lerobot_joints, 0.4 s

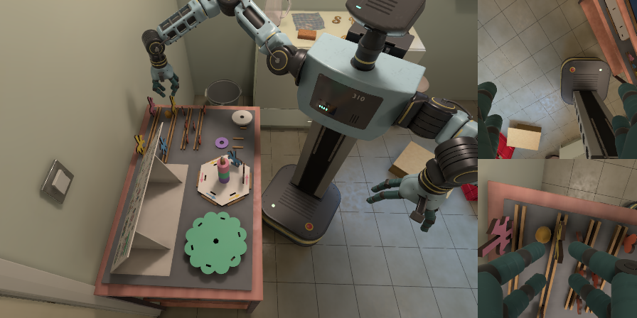R joints 30 122 -60 88 -60 68 16, 255 -652 151, 0 0 -100, -68 73 0, 21, tips 18 -19 131, 19 18 131, -19 19 131, -19 -20 131. L joints 111 68 -80 122 -66 110 -31, 356 252 307, 0 0 -100, 0 -100 0, 112, tips 19 66 131, 19 -66 131, -19 -66 131, -19 66 131. Torso joints 731. Base. Camera 790 59 936, -45 -30 -84, -55 83 0
{"right_j1.pos": 29.9, "right_j2.pos": 121.7, "right_j3.pos": -59.9, "right_j4.pos": 88.3, "right_j5.pos": -59.8, "right_j6.pos": 68.0, "right_j7.pos": 15.9, "right_grip.pos": 19, "right_thumb_x.pos": 18.3, "right_thumb_y.pos": -19.1, "right_thumb_z.pos": 130.9, "right_index_x.pos": 18.6, "right_index_y.pos": 18.2, "right_index_z.pos": 130.6, "right_middle_x.pos": -18.6, "right_middle_y.pos": 19.1, "right_middle_z.pos": 131.3, "right_ring_x.pos": -18.6, "right_ring_y.pos": -19.5, "right_ring_z.pos": 131.4, "left_j1.pos": 111.5, "left_j2.pos": 68.2, "left_j3.pos": -80.0, "left_j4.pos": 122.1, "left_j5.pos": -66.2, "left_j6.pos": 110.5, "left_j7.pos": -31.1, "left_grip.pos": 100, "left_thumb_x.pos": 18.6, "left_thumb_y.pos": 66.1, "left_thumb_z.pos": 131.0, "left_index_x.pos": 18.6, "left_index_y.pos": -66.1, "left_index_z.pos": 131.0, "left_middle_x.pos": -18.6, "left_middle_y.pos": -66.1, "left_middle_z.pos": 131.0, "left_ring_x.pos": -18.6, "left_ring_y.pos": 66.1, "left_ring_z.pos": 131.0, "t1.pos": 731.1, "forward.pos": 0.0, "left.pos": 0.0, "turn_left.pos": 0.0}

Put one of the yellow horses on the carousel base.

{"right_j1.pos": 27.7, "right_j2.pos": 116.5, "right_j3.pos": -64.6, "right_j4.pos": 89.0, "right_j5.pos": -62.1, "right_j6.pos": 59.5, "right_j7.pos": 28.4, "right_grip.pos": 19, "right_thumb_x.pos": 18.3, "right_thumb_y.pos": -19.0, "right_thumb_z.pos": 131.0, "right_index_x.pos": 18.6, "right_index_y.pos": 19.1, "right_index_z.pos": 130.7, "right_middle_x.pos": -18.6, "right_middle_y.pos": 19.1, "right_middle_z.pos": 131.3, "right_ring_x.pos": -18.6, "right_ring_y.pos": -19.4, "right_ring_z.pos": 131.5, "left_j1.pos": 111.4, "left_j2.pos": 68.2, "left_j3.pos": -80.0, "left_j4.pos": 122.1, "left_j5.pos": -66.2, "left_j6.pos": 110.4, "left_j7.pos": -31.1, "left_grip.pos": 100, "left_thumb_x.pos": 18.6, "left_thumb_y.pos": 66.1, "left_thumb_z.pos": 131.0, "left_index_x.pos": 18.6, "left_index_y.pos": -66.1, "left_index_z.pos": 131.0, "left_middle_x.pos": -18.6, "left_middle_y.pos": -66.1, "left_middle_z.pos": 131.0, "left_ring_x.pos": -18.6, "left_ring_y.pos": 66.1, "left_ring_z.pos": 131.0, "t1.pos": 731.7, "forward.pos": 0.0, "left.pos": -0.1, "turn_left.pos": 0.0}
